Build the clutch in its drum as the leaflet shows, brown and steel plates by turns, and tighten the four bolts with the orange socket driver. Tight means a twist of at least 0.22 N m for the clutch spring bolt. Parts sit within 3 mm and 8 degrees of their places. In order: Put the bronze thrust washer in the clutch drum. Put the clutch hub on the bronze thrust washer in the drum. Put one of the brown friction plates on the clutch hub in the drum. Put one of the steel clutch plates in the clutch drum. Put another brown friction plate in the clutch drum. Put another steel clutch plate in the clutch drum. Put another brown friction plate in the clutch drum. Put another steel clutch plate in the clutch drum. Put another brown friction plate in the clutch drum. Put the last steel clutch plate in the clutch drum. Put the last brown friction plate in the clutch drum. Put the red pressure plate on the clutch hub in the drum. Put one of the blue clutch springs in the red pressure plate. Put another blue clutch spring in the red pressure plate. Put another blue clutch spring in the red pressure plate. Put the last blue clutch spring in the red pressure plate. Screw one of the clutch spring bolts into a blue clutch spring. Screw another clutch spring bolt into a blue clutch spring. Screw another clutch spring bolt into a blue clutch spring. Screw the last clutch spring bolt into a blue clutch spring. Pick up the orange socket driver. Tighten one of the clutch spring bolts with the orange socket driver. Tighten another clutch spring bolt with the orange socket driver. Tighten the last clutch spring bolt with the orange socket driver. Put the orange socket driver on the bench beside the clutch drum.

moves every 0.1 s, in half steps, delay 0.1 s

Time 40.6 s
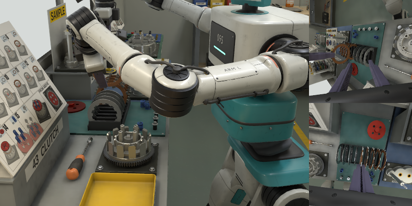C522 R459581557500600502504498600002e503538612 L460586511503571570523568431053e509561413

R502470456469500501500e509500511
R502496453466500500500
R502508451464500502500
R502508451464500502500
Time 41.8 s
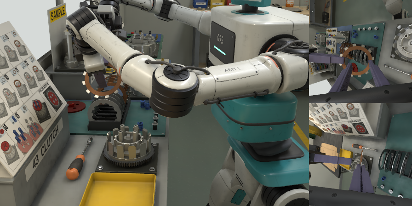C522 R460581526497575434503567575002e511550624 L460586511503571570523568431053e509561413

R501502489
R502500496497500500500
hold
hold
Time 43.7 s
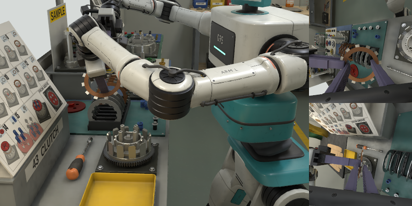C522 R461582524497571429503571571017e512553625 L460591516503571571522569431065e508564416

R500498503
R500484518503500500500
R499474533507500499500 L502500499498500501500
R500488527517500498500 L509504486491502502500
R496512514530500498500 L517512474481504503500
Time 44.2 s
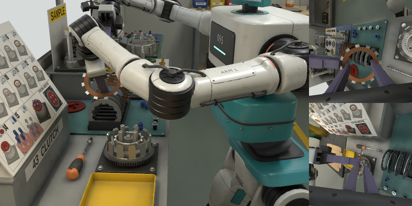C522 R461579527497572431503569572017e513552626 L460591516503571571522568430065e508564416

R495526504536500498500 L524516463474508504500
R494532500537500500500 L529520457470510505500
R496534498537500500500 L530522452467510505500
R496532498536500498500 L532520451467510505500
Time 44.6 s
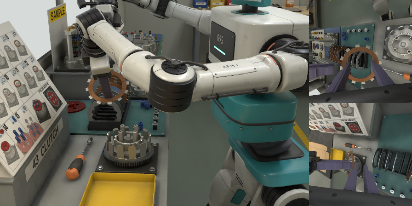C522 R460583529498587451504549587017e506547619 L465594509503582556516555418065e508559414

R496530498536500498500 L532520451467512505500
R496530498534500500500 L533522453464512505500
R494532500535500501500e471474446 L533522453464510505500
R496532501537500500500e472474440 L533522453467510505500
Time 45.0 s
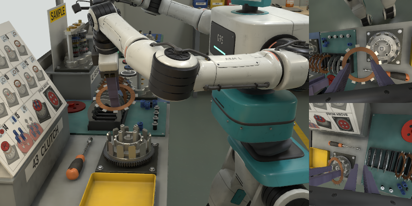C522 R459590529500597476504524597017e498542607 L472599498503594533506533406065e509552414

R497538500534500500500e473486441 L532522451467510505500
R496544498528500499500e477496449 L530526452467510505500
R497546500516500500500 L522538465474508504500
R498540501506500500500 L516552476483506502500
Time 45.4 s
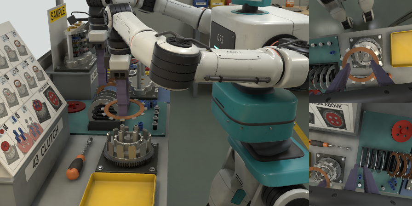C522 R458598529500600501504499600017e492538595 L479604488500600508498508400065e509548414

R501524502 L509554486490504501500
L503546497
L501540502e498512501
L501534502
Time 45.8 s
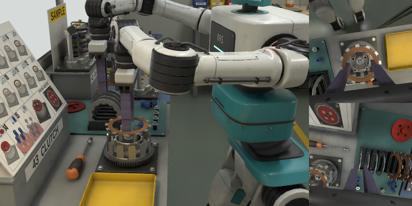C522 R458604529500600504504496600017e491540594 L481615484499600500495500400065e509551414

R499500498 L500518500
hold
hold
hold
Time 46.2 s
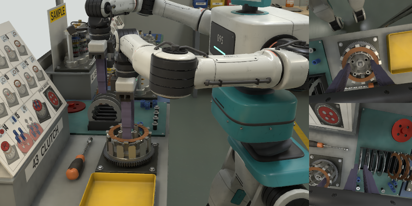C522 R458604529500600503504497600017e491540594 L481620484499600500495500400065e509553414

R500522500 L498504501
R500542500 L497510500
R501548502 L497514500
R501540502 L500514500
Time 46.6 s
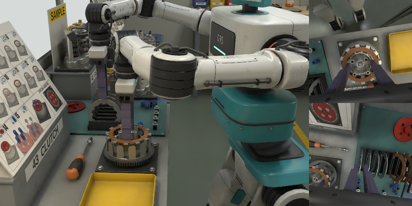C522 R458610529500600503504497600017e490543594 L481621484499600500495500400065e509553414

R501522502
L500502500
hold
R500500500500500500483 L498500501500500500490
L500500500500500500490
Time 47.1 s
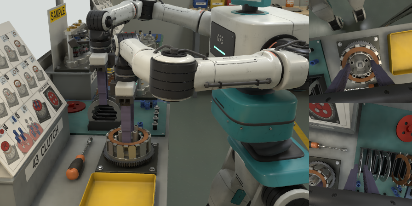C522 R458614529500600503504497600017e490545594 L481623484499600500495500400065e509554414

L500500500500500500490
hold
R500496500 L500496500
R499474498 L500474500
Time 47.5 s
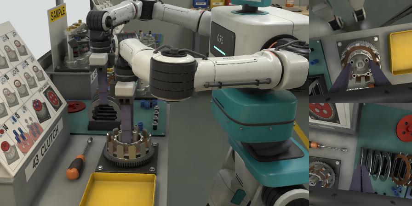C522 R458614529500600503504497600001e490545594 L481623484499600500495500400055e509554414

R499444498 L500448503502500499492
R500420497e506458492 L494432511510500499500
R502404496 L484430522520500499500
R500398494 L474442531527500498500
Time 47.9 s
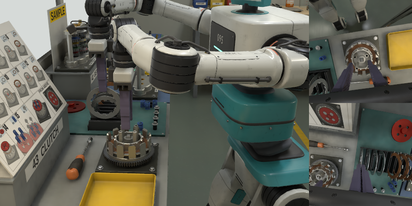C522 R458600529500600503504497600001e491540594 L480611486500600505495505400047e509550414

R499402496499500498500 L468458539531500499500
R502416496489500499500 L467464542534500500500
R503434495477500501500 L467464542536500498500
R503462495470500502500 L467464542536500498500
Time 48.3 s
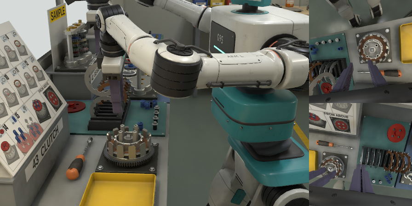C522 R458581527500600497504503600001e493532592 L473601494501596529495529404047e510551412

R503486495467500502500 L467464542534500500500
R503500495466500500500 L466464540534500500500
R505504493464500502500 L468462539534500500500
R505508493464500502500e528538560 L469464538534498500500
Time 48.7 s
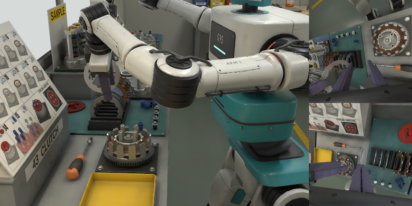C522 R459577526499596472504528596001e497536603 L466593504503585553496553415047e510556412

R505510493465500499500e530538556 L474466534531498499500
R505512493465500499500e532540552 L480474526523500499500
R505512493464500502500 L485482519516500500500
R503512495467500502500 L492492509
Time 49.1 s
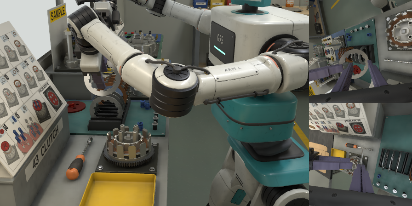C522 R460580524498585447504553585001e503545616 L460586510503572569497569428047e509561413

R503510495469500501500
R503508495476500500500
R502506496484500500500 L500500500
R500504497493500501500
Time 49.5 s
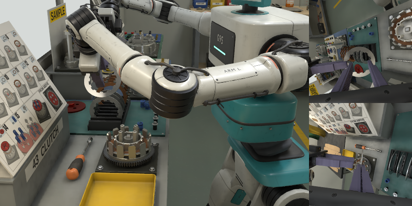C522 R460582523497572431503569572001e510553624 L460586511503571570497570429047e509562413

R502502499497500500500
hold
hold
L499510511
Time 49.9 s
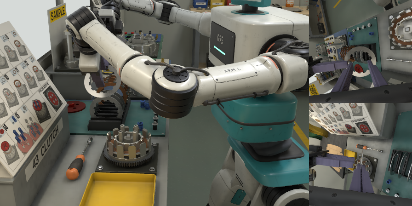C522 R461582523497571429503571571001e511554625 L460585511503571570497570429047e509562414

L501520523
L501524526
L501520523500500500514
R500498500 L501512513
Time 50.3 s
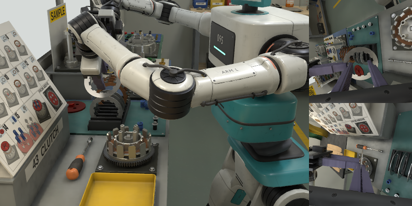C522 R461582523497571429503571571001e511554625 L460589515503571570497570429047e508563416

hold
hold
R500500500500500500516 L500500500
hold
hold
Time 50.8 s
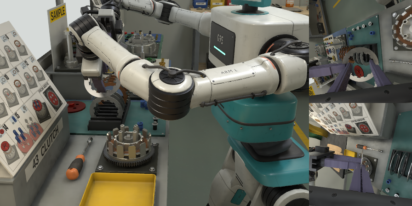C522 R461582523497571430503571571001e511554625 L460590516503571570497570429058e508564417

hold
R500498503
R501484520
R501470541506500500500 L502500499
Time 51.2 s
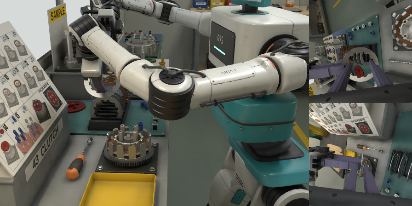C522 R460582523497571429503571571017e511554625 L460591516503571570497570429058e508564417

R499484557518500500500 L509504489493500501500
R498506562530500498500 L517510474483500502500
R499522559536500498500 L525516462474502501500
R497528558536500498500 L530520455469500501500
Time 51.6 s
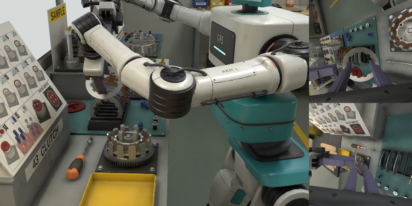C522 R461579535497579439504561579017e513551626 L462592514503575566496566425058e508562415

R499530557536500498500e491480489 L532522454466500500500
R499528557538500498500e490480488 L532522451464500502500
R496526556538500498500e487482485 L532520451464500502500
R496526556536500498500 L532520451466500500500
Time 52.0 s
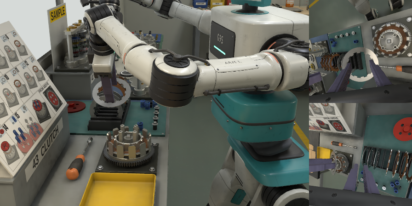C522 R460586547498593463504538593017e511548624 L469597503501589545496545411058e509555413

R497526558536500498500 L533520453466502500500e501466504
R499528557537500500500 L533522453466502500500
R498532552534500500500 L533522453466500500500
R497540545530500498500 L529528454466500500500
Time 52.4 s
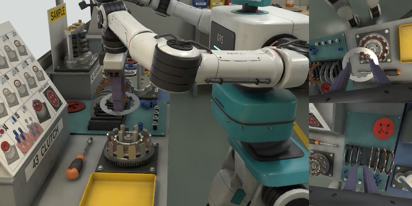C522 R460591560500599489505511599017e508545621 L476601493500598520495520402058e510549413

R500544527518500500500 L522540465474500501500
R501540510 L516552478484500500500
R501524502 L509552489
L502544499
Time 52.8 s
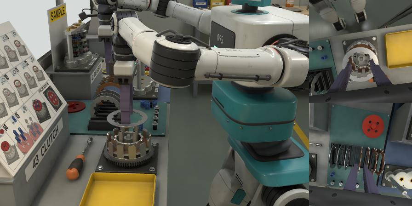C522 R460600566500600503505497600017e507547620 L481610485499600501495501400058e509548414

L500538500
L500530500
L500518500
hold
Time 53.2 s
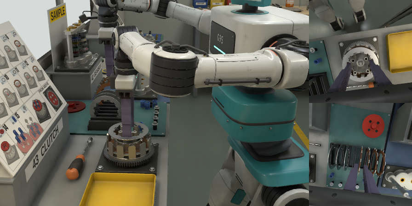C522 R460601566500600503505497600017e508547620 L481619484500600500495500400058e509552414

hold
hold
R500522500 L500506500
R499542498 L500512500
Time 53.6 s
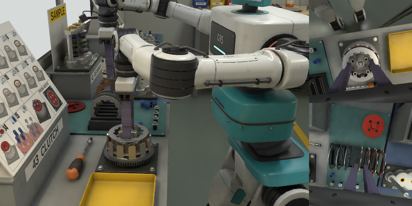C522 R460602566500600503505497600017e508547621 L481620484499600501495501400058e509553414

R498548501502500499500 L500514500
R500540500 L498512501
R500522500 L498508501
R500506500
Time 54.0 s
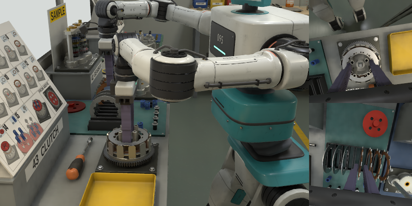C522 R459611566501600504505496600017e507551621 L481623484500600500495500400058e509554414

R500500500
R500500500500500500483 L500498500500500500493
R500500500
hold
L500500500
hold
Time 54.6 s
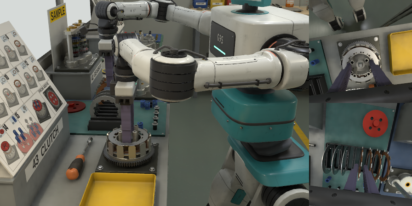C522 R459611566500600504505496600007e507551621 L481623484500600500495500400058e509554414

hold
R500496500 L500496500
R499472498 L502472499
R500444497 L498446501
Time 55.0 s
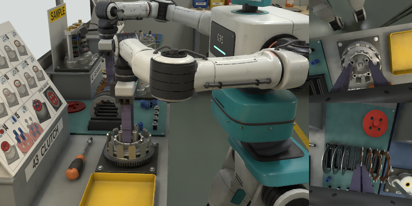C522 R459611566501600504505496600002e507551621 L481622485500600500495500400051e509554414

R500420497e498466491 L492432512509496498503
R500406497e497460487 L483430523520494496500
R500400494e497456484 L475444532527492495500
R501400492497500500500e500446482 L470458539532490494500
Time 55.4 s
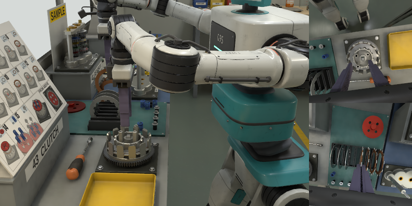C522 R459595566500600504505496600002e507544619 L479609487501600508497508400051e509550414

R500416479489500499500e501458486 L469466540534488494503
R501438462480500501500e502480493 L468466539534488494500
R501470449472500501500e503500503 L466464540533488495500
R500496442466500500500 L467464542533490495500
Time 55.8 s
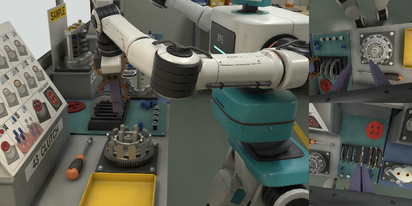C522 R460576561500600495504505600002e507536616 L472600496504595532507532406054e510552412

R501508441464500502500 L467464542536490495500
R503510439464500502500 L468464539534488494500
R503510436462500502500 L469464535533488495500
R502512438462500502500 L471466533529490496500
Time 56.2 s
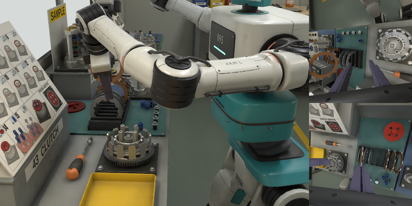C522 R460577548499595470504530595002e508541619 L465592505505583556516555418054e509557412

R503512439464500502500 L477474525521492497500
R503512439464500502500 L485482519516496497500
R503512439466500500500 L492490509510498499500
R501512446469500501500
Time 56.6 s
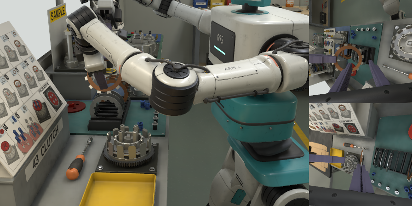C522 R460579534498583445504555583002e510548623 L460586510504572569523567429054e509561413

R501510459474500501500
R502506472483500502500
R501502486
R500500494497500500500
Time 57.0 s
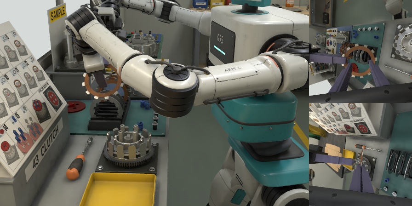C522 R461582524497572430503570571002e512553625 L460585511503571571523568431054e509561413

hold
hold
L499510511
L501520523
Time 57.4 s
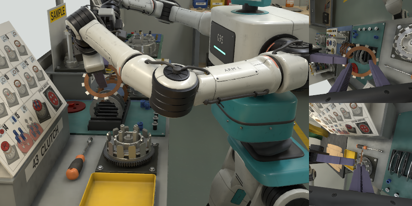C522 R461582523497571429503571571002e512553625 L460585511503571571523568431054e509561413

L501524526
L501520523500500500514
R500500500 L501512513
L501504504
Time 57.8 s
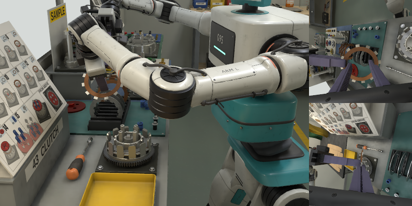C522 R461582524497571429503571571002e512553625 L460590516503571571523568431054e508563416

hold
R500500500500500500515
hold
hold
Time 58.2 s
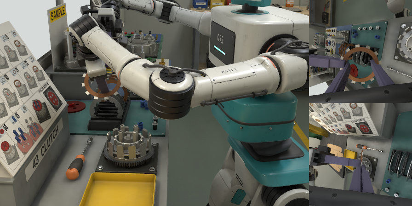C522 R461582524497571429503571571002e512553625 L460590516503571571523568431065e508563416

hold
R500498503
R500484518503500500500
R500474534507500499500 L500500497498502501500
